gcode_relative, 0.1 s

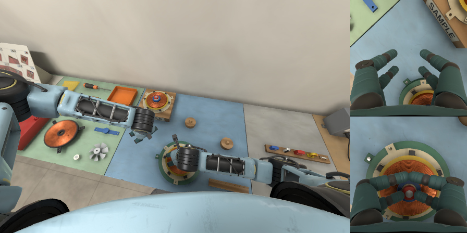R 303 -30 53, 35 10 -93, 34 -94 2, 0, tips 19 -6 108, 19 7 108, -19 17 106, -19 -15 106. L 398 127 115, 28 20 -94, 57 -82 0, 39, tips 19 28 131, 19 -28 131, -19 -28 131, -19 28 131. Base. Head -4 57. Camera 122 -3 672, 54 -4 -84, -6 -100 0

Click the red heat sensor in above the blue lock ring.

T1 G91 G1 X1.0 Y-0.1 Z3.1
T2 G91 G1 X0.0 Y0.0 Z0.0 A0.0 B0.0 C0.0 S39.1
